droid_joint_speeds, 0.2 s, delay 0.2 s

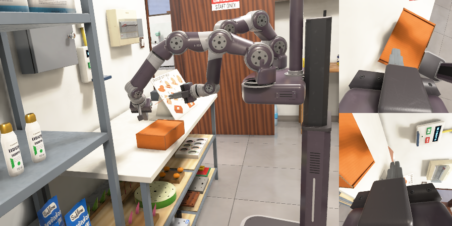R joints -42 34 53 82 44 -70 -98, 529 32 999, 98 -1 -21, 21 0 98, 0. L joints 16 65 9 64 -126 -55 53, 600 191 934, 21 -63 -75, -95 -30 -1, 0. Torso joints 780. Base. Camera -172 1415 1339, 45 -85 -27, -89 -44 -9

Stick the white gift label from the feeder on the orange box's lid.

[-0.20, 0.60, -0.14, -0.49, 0.15, 0.00, -0.04, 1.00, 0.00, 0.00, 0.00, 0.01, 0.00, 0.01, 0.00, 1.00, 0.001, 0.000, 0.000, 0.00]
